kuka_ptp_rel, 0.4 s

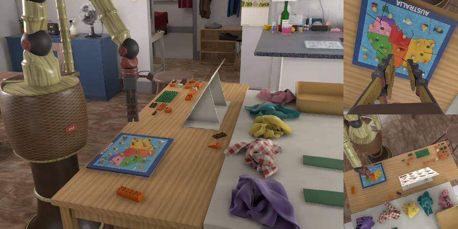R joints -13 9 40 99 0 31 151, 507 107 183, 0 0 -100, -67 74 0, 25. Torso joints 307. Base. Camera 1470 -808 725, -59 71 -38, 78 63 -3

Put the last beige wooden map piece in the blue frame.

END
